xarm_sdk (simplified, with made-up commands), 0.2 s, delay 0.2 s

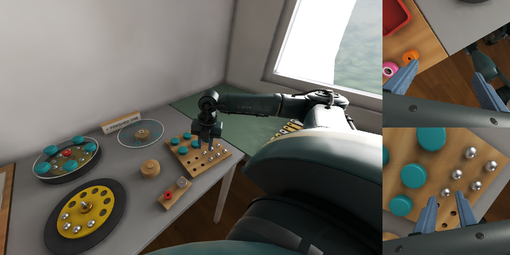R 380 -377 62, 1 0 -100, -80 -59 0, 30. L 300 239 185, 0 0 -100, -69 -72 1, 88. Base. Head -41 38. Camera 95 -56 489, 60 -52 -61, -65 -76 0
right.set_servo_cartesian([380.0, -376.7, 61.7, -179.8, -0.3, -53.6])
right.set_gripper_position(235)
left.set_servo_cartesian([299.9, 239.5, 184.8, 179.6, 0.0, -43.7])
left.set_gripper_position(683)
base.move(0.0, 0.0, 0.0)
head.move(-40.7, 37.7)

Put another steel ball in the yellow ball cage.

right.set_servo_cartesian([380.0, -377.0, 56.0, -179.8, -0.4, -53.6])
left.set_servo_cartesian([299.9, 239.7, 184.7, 179.7, 0.0, -43.7])
base.move(-0.1, 0.1, 0.0)
